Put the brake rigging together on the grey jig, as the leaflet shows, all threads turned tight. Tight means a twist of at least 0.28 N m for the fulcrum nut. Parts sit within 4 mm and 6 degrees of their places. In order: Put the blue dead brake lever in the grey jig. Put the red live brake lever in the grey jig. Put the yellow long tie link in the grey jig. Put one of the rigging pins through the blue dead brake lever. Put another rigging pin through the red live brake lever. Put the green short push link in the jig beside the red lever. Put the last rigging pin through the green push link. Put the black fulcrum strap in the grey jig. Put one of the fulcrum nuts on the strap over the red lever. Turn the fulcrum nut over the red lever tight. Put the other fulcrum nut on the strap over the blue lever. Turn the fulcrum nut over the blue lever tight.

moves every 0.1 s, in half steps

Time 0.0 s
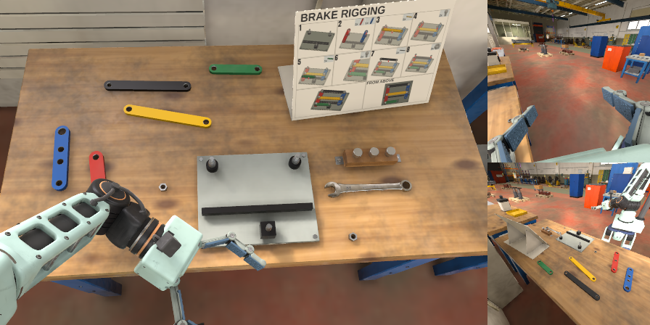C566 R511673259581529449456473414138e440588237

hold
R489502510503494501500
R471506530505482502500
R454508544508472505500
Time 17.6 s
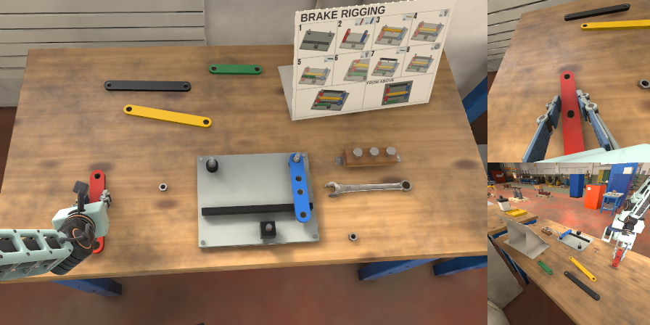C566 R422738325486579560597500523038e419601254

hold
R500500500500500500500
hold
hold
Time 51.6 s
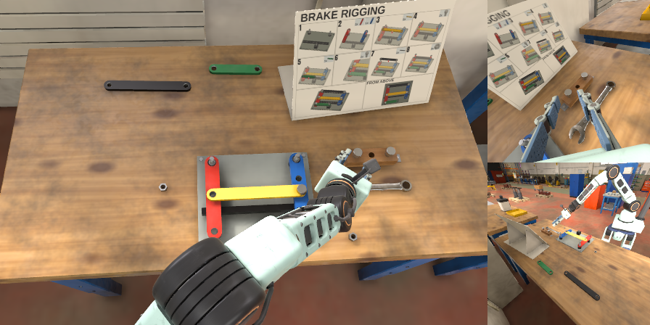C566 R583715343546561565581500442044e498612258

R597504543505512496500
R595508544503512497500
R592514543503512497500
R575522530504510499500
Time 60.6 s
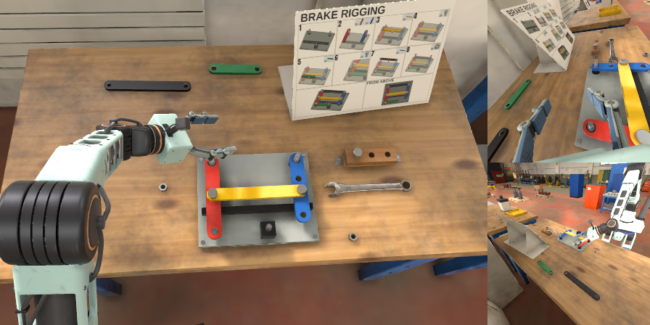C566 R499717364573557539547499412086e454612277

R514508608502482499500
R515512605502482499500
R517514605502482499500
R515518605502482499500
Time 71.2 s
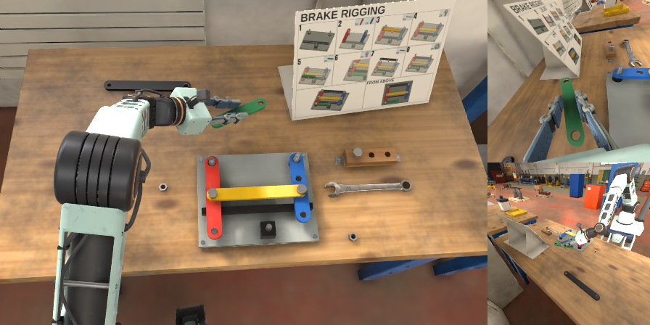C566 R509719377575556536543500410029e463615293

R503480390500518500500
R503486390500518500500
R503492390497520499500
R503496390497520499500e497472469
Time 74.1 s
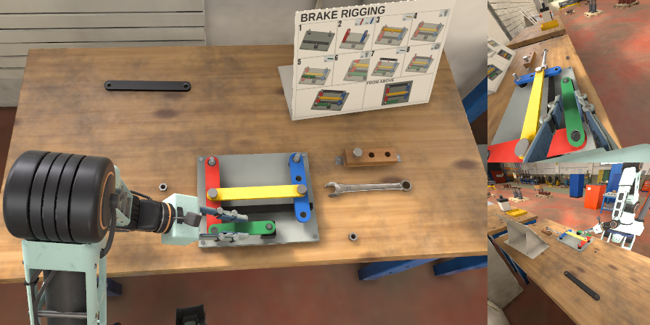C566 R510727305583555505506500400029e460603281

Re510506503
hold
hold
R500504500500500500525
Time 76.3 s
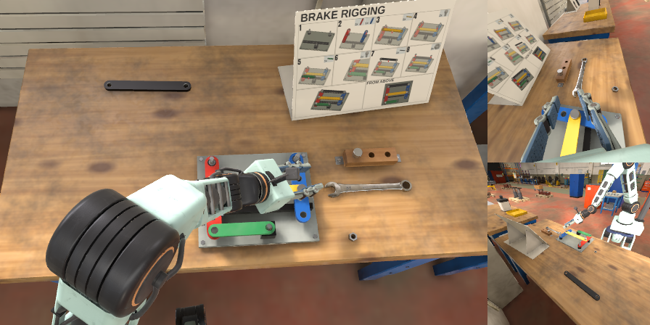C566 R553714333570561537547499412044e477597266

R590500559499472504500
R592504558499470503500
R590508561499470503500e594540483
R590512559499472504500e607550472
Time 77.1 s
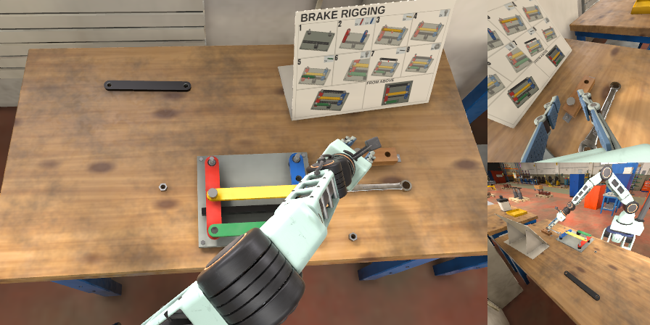C566 R586719353551565556574500433044e509615261

hold
hold
R498502501502500499500
hold
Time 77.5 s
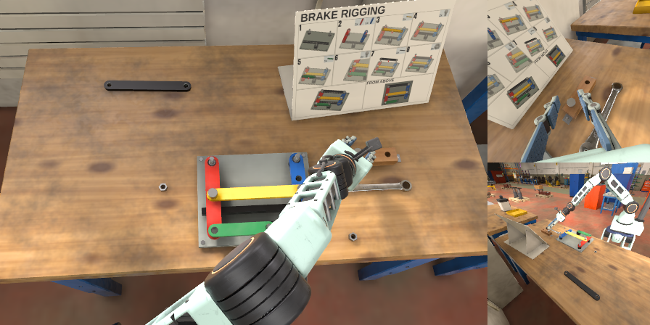C566 R586719354551564557575500433044e511617261

hold
R507518506500500500492
R513536512e525534506
R510542511e532538499
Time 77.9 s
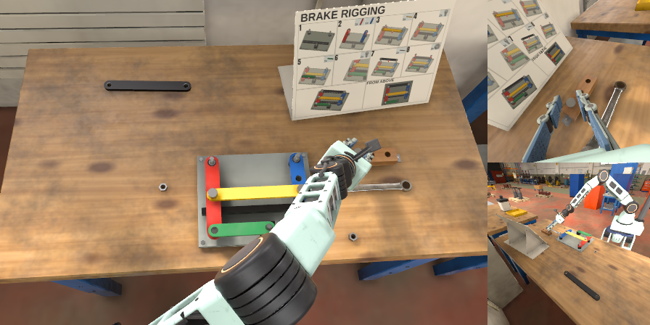C566 R588724355551565557575500433036e514621261

R504534505e528530494
R499518503
hold
R500500500
hold
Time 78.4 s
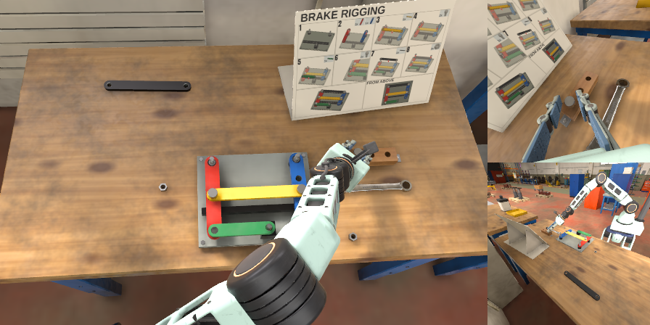C566 R588728356551564557575500433036e517625261

hold
hold
hold
R498502501
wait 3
R500500500500500500464
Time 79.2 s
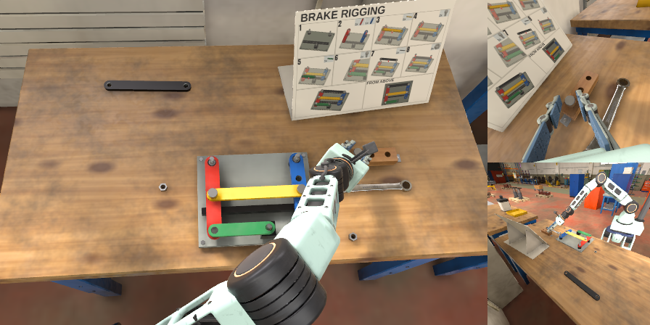C566 R588728356551564557575500433036e518625261

hold
hold
hold
hold
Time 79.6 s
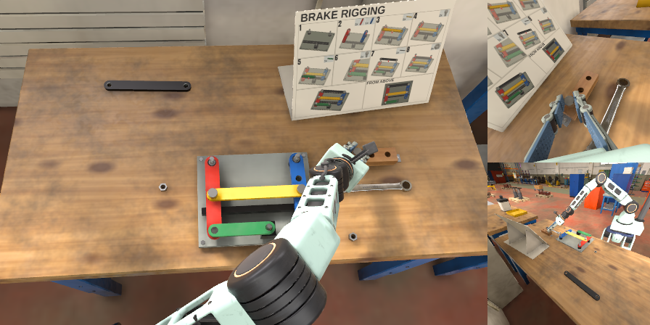C566 R588728356551564557575500433023e518625261

hold
hold
hold
R500480500
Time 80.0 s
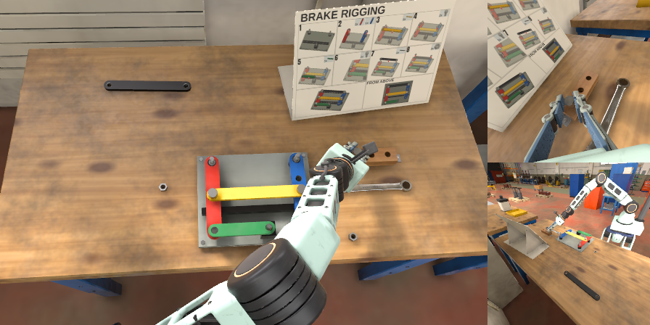C566 R588728356551564557575500433023e518625261

R500458500e481474494
R494442496500502500500
R481440490500506500500
R455450476500514500500
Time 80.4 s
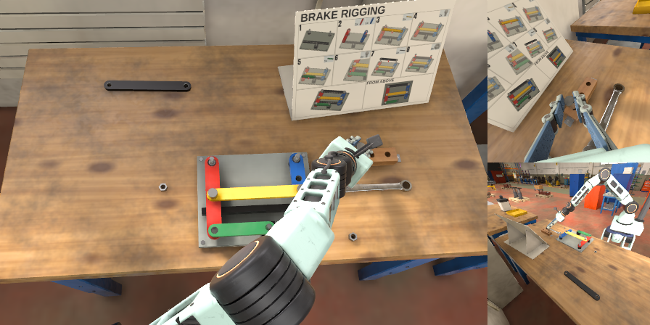C566 R586717355552564556573500432023e511617260

R429464462500524500500
R415476454500528500500
R412482451498530501500
R411486449498530501500e414452516
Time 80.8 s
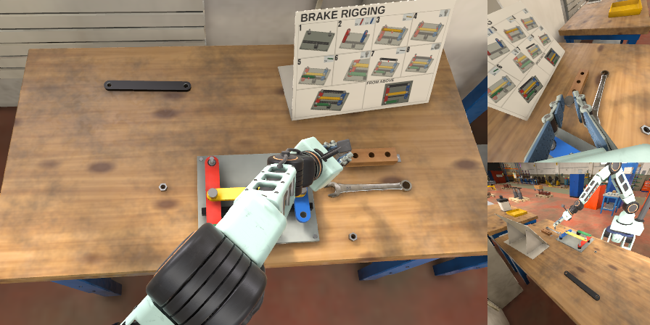C566 R569711346562564546559501419023e495603260

R411488449498530501500e421460512
R411490449498530501500e435468503
R413492449498530501500
R409494450498530501500
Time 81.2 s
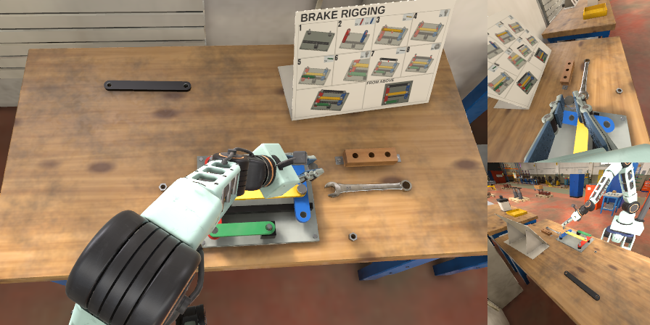C566 R549708335570564532540501409023e481596261

R407496451498530501500
R409498450498530501500
R407500451498532501500
R409502450498532501500
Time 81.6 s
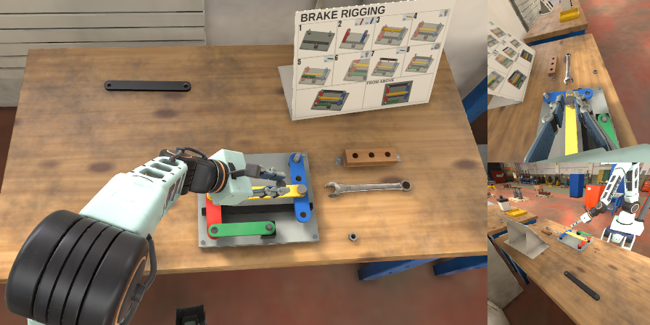C566 R529707324575564515519501402023e470592261

R407506451498530501500
R409508450498530501500e480504516
R410508452498530501500
R410510452498530501500
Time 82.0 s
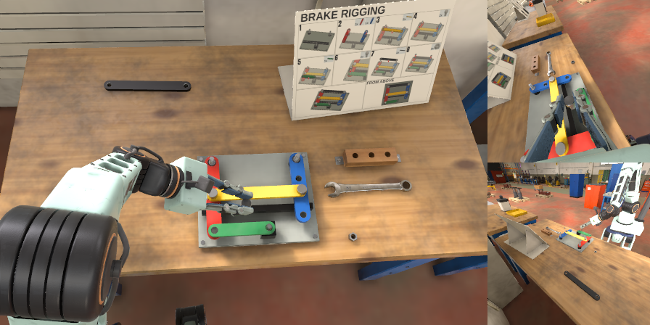C566 R510708313576564498497501400023e465592263

R413514453498530501500
R433522463498524501500
R455528476498516501500
R479520489
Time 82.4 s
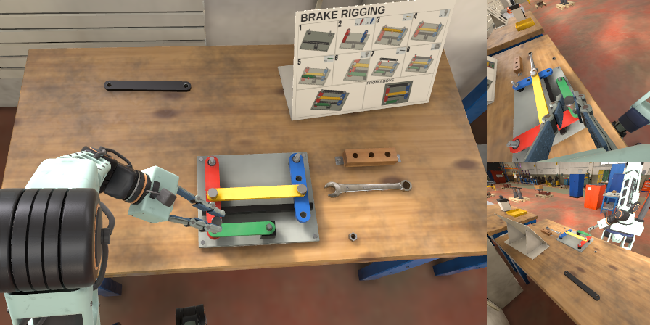C566 R495713305575564485481500402023e461595269

R493508498500502500500
hold
R500500500
R500500500
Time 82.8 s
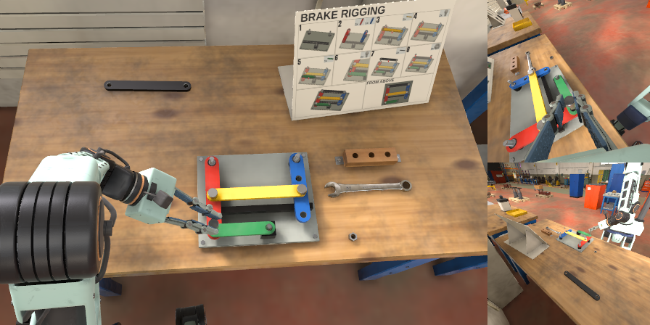C566 R494714305575564485480500402023e461596271

R500510500
R500520500
R501522502
R500520500
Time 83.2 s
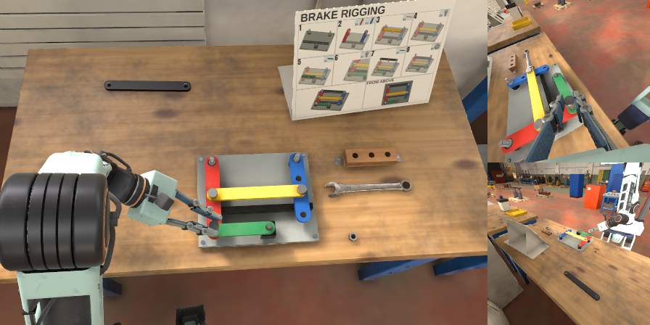C566 R494717305575564484480500402023e462598273

R500518500
R497516499
R498510501
hold
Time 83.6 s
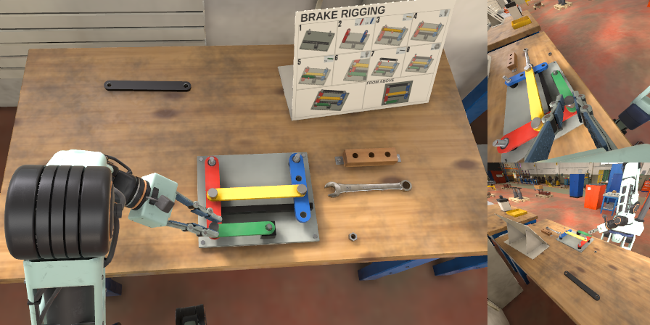C566 R494720305575564485480500402023e462600276

hold
hold
R499510498e508508510
R499520498e509514518
R500524500e505516519
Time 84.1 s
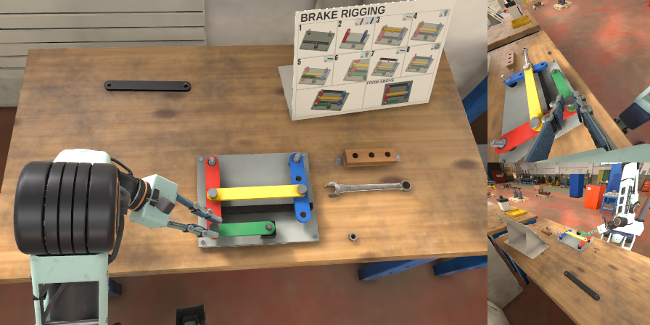C566 R494723305575564485480500402023e463601278

R500520500e504516516
R500512500
R500504500
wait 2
R500504500500500500517
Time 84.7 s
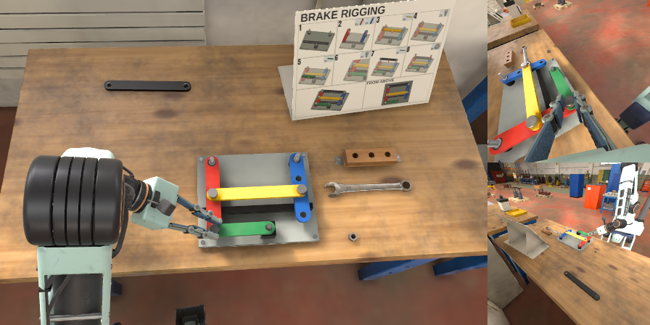C566 R494725305575564485480500402023e463603280

hold
hold
hold
hold
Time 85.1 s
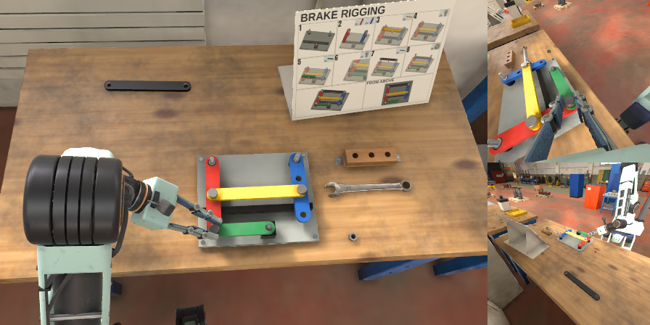C566 R494725305576564485480501402029e463603281

R499502498
hold
hold
hold
hold
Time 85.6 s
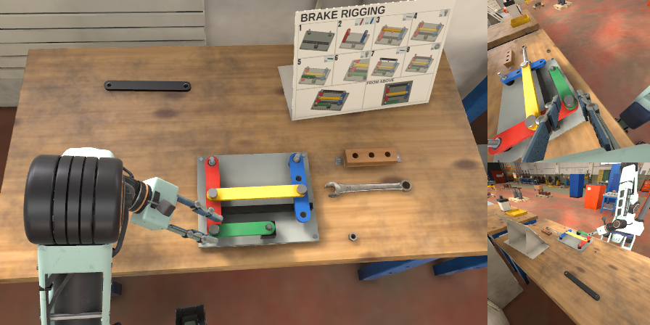C566 R494725305575564485480500402040e463603281

R498472507500498500505
R492446518500496500520
R476454545500488500500
R464476575500480500527
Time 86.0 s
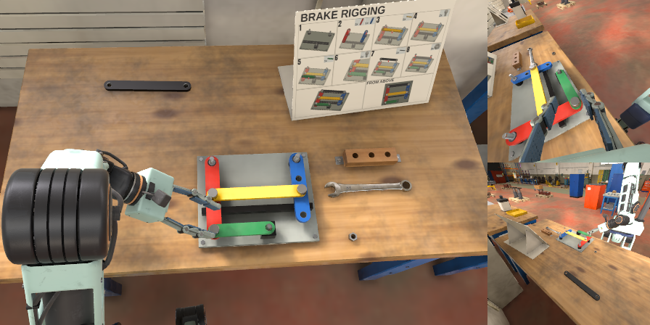C566 R492717309576564488484501401060e461599276

R455490593498476501500
R453492594500476500520e488522532
R453496592500476500500e490524531
R455498591500476500500e486524531
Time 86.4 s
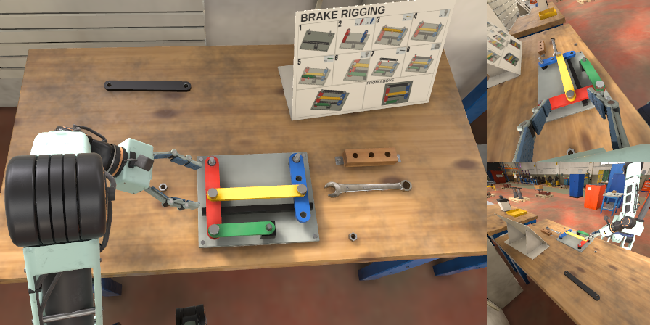C566 R482715330576564501502499400086e459603282

R455498591502476499500e485524529
R453500594502474499500
R455502593502474499500
R455504593502474499500
